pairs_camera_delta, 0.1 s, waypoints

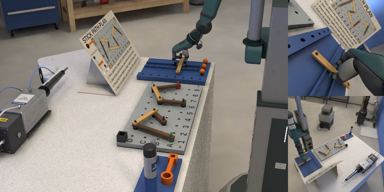R 182 -162 2000, 7 81 58, -97 -9 24, 5, tips 15 32 124, 16 60 125, 7 44 68. Base. Camera 1774, -4 -87 -49

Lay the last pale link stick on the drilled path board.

position x=+0 y=-5 z=-3 rotation rx=+0.5 ry=-0.1 rz=+0.3 grip=-5 thumb thumb_x=+1 thumb_y=+10 thumb_z=-3 index index_x=+1 index_y=-8 index_z=-3 middle middle_x=+0 middle_y=+0 middle_z=-1 | base forward=+1 left=+0 turn_left=+0.0
